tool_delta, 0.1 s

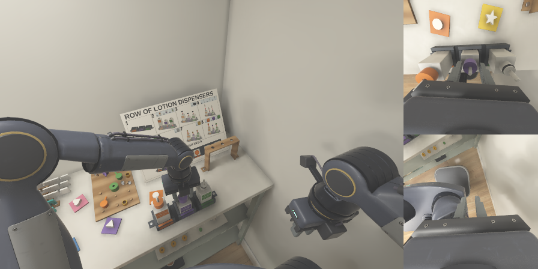R 231 457 159, 0 100 0, 99 0 17, 20. L -65 602 320, 0 100 0, 94 0 33, 42. Base. Camera 697, 0 69 72, 100 0 0

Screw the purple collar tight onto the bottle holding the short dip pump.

R500500500 L500500499500500459460 B500500500
